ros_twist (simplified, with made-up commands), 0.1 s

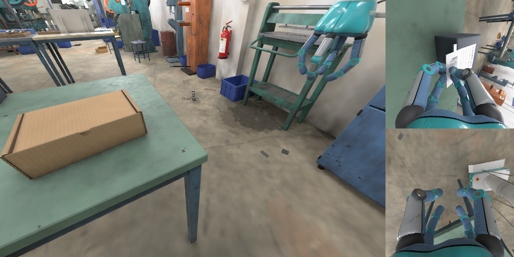R 504 -295 156, 0 -1 -100, -57 82 -1, 39, tips 0 -26 123, 27 0 123, 0 26 123, -26 0 123. L 537 731 84, 62 35 -70, 10 85 51, 7, tips 0 7 124, 15 0 123, 0 -14 124, -11 0 123. Base. Head 0 40. Camera 161 0 270, 77 0 -64, 0 -100 0

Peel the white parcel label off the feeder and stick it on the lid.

right_twist: {linear: {x: 0.000, y: 0.000, z: 0.000}, angular: {x: 0.00, y: 0.00, z: 0.00}}
right_gripper: {position: 0.039}
right_thumb: {thumb_x: 0.000, thumb_y: 0.000, thumb_z: 0.000}
right_index: {index_x: 0.000, index_y: 0.000, index_z: 0.000}
right_middle: {middle_x: 0.000, middle_y: 0.000, middle_z: 0.000}
right_ring: {ring_x: 0.000, ring_y: 0.000, ring_z: 0.000}
left_twist: {linear: {x: 0.000, y: 0.000, z: 0.000}, angular: {x: 0.00, y: 0.00, z: 0.00}}
left_gripper: {position: 0.000}
left_thumb: {thumb_x: 0.000, thumb_y: -0.042, thumb_z: -0.028}
left_index: {index_x: -0.057, index_y: 0.000, index_z: -0.040}
left_middle: {middle_x: 0.000, middle_y: 0.061, middle_z: -0.041}
left_ring: {ring_x: 0.055, ring_y: 0.000, ring_z: -0.043}
cmd_vel: {linear: {x: 0.000, y: 0.000}, angular: {z: 0.00}}
head: {pan: 0.00, tilt: 0.00}
